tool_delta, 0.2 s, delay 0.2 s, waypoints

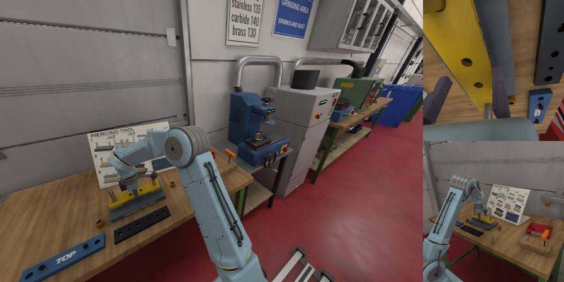R -337 512 442, -1 100 1, 55 1 -83, 63. Base. Camera 585, 0 48 88, 100 0 0

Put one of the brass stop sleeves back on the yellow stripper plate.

R468506428500500501477 B500500500
